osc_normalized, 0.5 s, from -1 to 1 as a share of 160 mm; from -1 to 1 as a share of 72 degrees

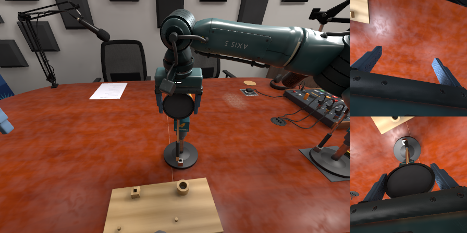R 486 -51 285, 18 -3 -98, 14 99 0, 91. L 401 399 314, 0 0 -100, 0 100 0, 110. Base. Camera 117 -8 524, 81 -7 -58, -9 -100 0

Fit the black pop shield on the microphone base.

[0.043, -0.065, -0.020, 0.001, 0.004, -0.006, -0.54, 0.000, 0.000, 0.000, 0.000, 0.000, 0.000, -1.00, 0.000, 0.000, 0.000]
